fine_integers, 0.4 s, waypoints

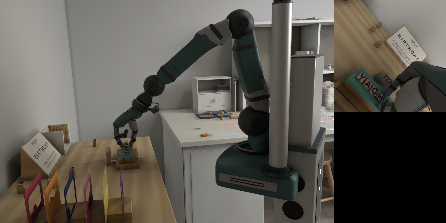R 455 249 885, 7 -10 -99, 76 65 -1, 7, tips 16 31 124, 16 63 125, 6 44 74. Base. Camera -243 1054 1204, 53 -83 -19, -85 -53 -4
45480,24931,88546,12695,27543,-864,686,1572,3129,12380,1571,6274,12516,623,4358,7366,0,0,0

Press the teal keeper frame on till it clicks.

45482,24945,88111,12687,27555,-858,528,1522,3171,12401,1528,6208,12512,604,4352,7422,5,0,1
